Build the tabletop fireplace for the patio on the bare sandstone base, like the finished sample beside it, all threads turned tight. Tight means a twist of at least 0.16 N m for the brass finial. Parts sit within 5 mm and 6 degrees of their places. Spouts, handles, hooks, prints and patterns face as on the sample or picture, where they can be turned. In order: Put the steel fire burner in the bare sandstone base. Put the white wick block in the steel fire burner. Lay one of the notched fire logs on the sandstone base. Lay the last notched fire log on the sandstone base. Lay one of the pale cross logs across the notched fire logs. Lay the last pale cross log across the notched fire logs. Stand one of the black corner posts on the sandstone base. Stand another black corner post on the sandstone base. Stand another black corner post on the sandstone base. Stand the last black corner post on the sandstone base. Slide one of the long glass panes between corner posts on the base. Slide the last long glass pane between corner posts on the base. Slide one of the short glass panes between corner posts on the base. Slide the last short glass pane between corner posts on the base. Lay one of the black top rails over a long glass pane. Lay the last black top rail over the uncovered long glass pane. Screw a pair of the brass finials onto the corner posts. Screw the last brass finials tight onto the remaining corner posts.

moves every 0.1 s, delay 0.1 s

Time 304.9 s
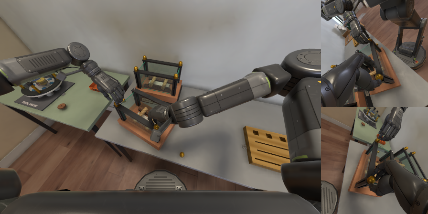C553 R499609310500600500430500571022t516528624i522570626m503562625r487562621l473564610e592542310 L444601341500600500410500544041t515481624i521426625m504425625r488428622l472425610e386543290 E500551

Rm501515500r500511500 Li500499500
R501499499i499505499m501510500r500511500l500510499
Ri499499499m500503500l500504499
Ri500498500
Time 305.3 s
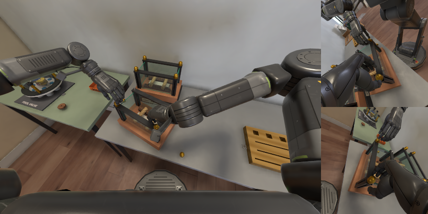C553 R499609310500600499430500571043t515519624i521577625m504576625r487575621l473577609e592542310 L444601342500600500410500544043t515482624i521425625m504425625r488425622l472422609e386543290 E500551

Rl500501500 L501500500
L502502504
L503506506
R501499499 L503510504
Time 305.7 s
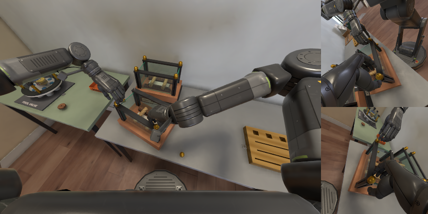C553 R499609310500600500430500571043t515518624i521576626m504576625r487576621l472578609e592542310 L445603343500600500410500544043t515482624i521425625m504425625r488424622l472422609e388543292 E500551

L502513501
L501512499
L500510498
hold
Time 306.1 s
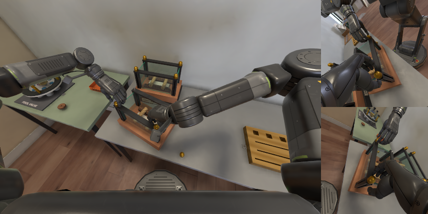C553 R499609310500600500430500571043t515518624i521576626m504576625r487576621l472578609e592542310 L445608343500600500410500544043t515482624i521425625m504425625r488424622l472422609e388546292 E500551

L501500499
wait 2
R500500500500499500500t500504501i500495500m500496501r500496500l500495500 L501499499500498500500t500495500i500505500m500504500r500505500l500505500
R499500501500496500500l500494500 L501499499500495500500t500494500m500505500l500506500
R499500501500487500500t500504500i500495500m500495500r500495500 L501499499500486500500i500505500
